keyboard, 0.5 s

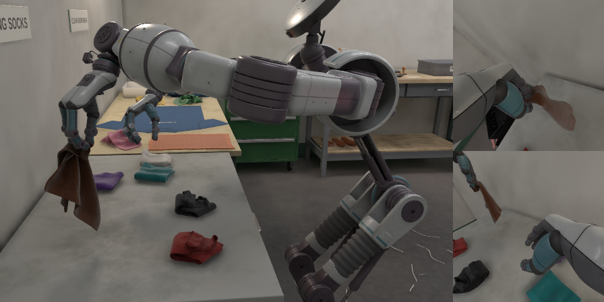R -281 405 1446, 27 82 -51, -89 1 -46, 39, tips 21 28 153, 30 88 155, 6 88 155. L -342 289 989, 0 100 0, 45 0 89, 4, tips 18 -46 152, 29 -70 154, 6 -71 153. Base. Camera 1394, 0 30 95, 100 -1 0

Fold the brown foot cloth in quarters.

L> d23 r43 w66 q8 x4
